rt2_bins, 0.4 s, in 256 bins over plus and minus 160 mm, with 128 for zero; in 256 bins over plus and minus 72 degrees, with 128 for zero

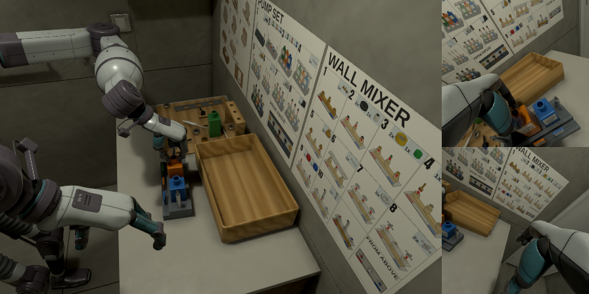R 613 -354 1210, 1 0 -100, 100 0 1, 119, tips 21 -14 152, 30 130 154, 6 130 154. L 699 14 1055, 1 0 -100, -100 -6 -1, 8, tips 22 -38 153, 24 -75 154, 9 -56 78. Camera 765 -637 1711, 10 72 -69, 99 -11 2

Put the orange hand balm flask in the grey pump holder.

0 128 128 128 128 128 128 0 128 128 128 128 128 128 128 128 128 128 128 121 128 128 128 255 128 128 128 128 128 128 128 128 128
